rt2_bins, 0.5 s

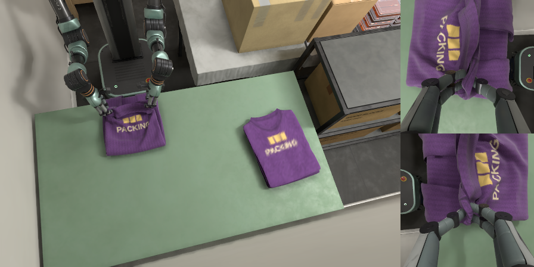R 611 -108 73, 21 29 -93, 97 2 22, 3, tips 0 -10 144, 12 9 145, -12 11 146. L 613 80 73, 21 -37 -90, -97 -1 -22, 4, tips 0 11 144, 12 -10 145, -12 -11 146. Base. Camera 1228 83 1364, -30 15 -94, 23 97 8

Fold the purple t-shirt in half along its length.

0 141 128 141 125 118 127 255 128 128 128 128 128 128 128 128 128 141 127 142 129 117 128 255 128 128 128 128 128 128 128 128 128 128 128 128
